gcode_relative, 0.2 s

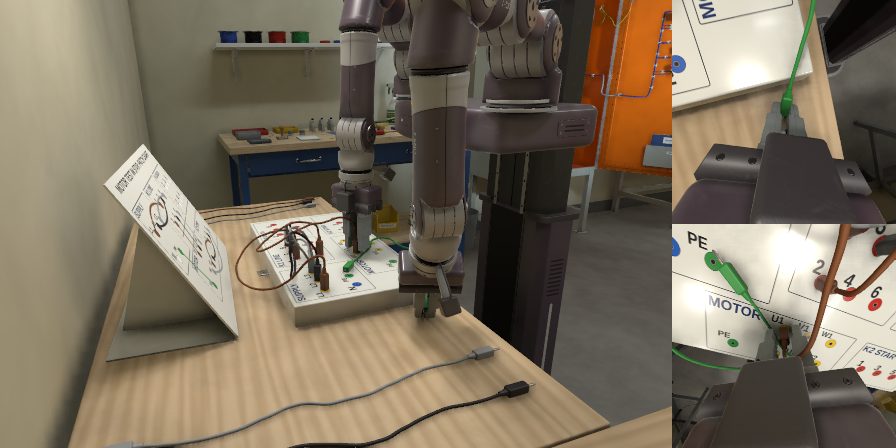R 324 58 884, 0 0 -100, 51 -86 0, 24. L 287 280 837, -18 -43 -88, -92 40 0, 12. Base. Camera 635 876 1210, -29 -90 -31, -95 32 -3

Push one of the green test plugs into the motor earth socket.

T1 G91 G1 X0.5 Y0.2 Z10.8
T2 G91 G1 X0.1 Y-1.2 Z11.8 A-0.5 B-0.2 C1.0 S0.4
